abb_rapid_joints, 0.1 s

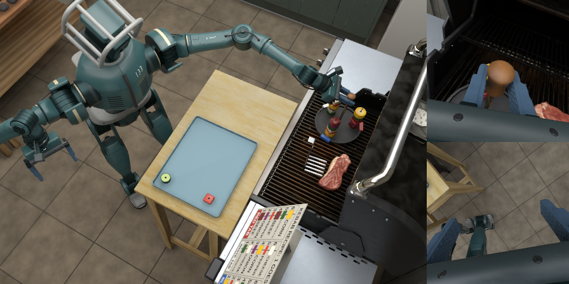R joints 156 82 -105 121 -66 114 -137, 306 -359 285, 29 -1 -96, 0 -100 1, 110. L joints 109 60 -121 49 -120 31 53, 652 697 178, 71 56 -43, 62 -78 -1, 28. Torso joints 412. Base. Camera 1061 -273 1453, -39 29 -87, 59 81 0
T_ROB_R: MoveAbsJ [155.7,81.7,-105.2,121.0,-66.3,114.4,-136.8], vmax, fine, tool0;
T_ROB_R: g_MoveTo 110.0;
T_ROB_L: MoveAbsJ [108.8,59.6,-121.0,49.1,-120.5,31.4,53.2], vmax, fine, tool0;
T_ROB_L: g_MoveTo 27.6;
Set_torso [411.9];
Set_base [0.0,0.0,0.0];

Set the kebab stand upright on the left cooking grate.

T_ROB_R: MoveAbsJ [155.9,82.5,-105.1,121.3,-66.4,114.8,-137.1], vmax, fine, tool0;
T_ROB_L: MoveAbsJ [108.3,59.1,-120.7,48.5,-121.2,30.4,54.0], vmax, fine, tool0;
T_ROB_L: g_MoveTo 0.0;
Set_base [0.1,0.0,0.0];
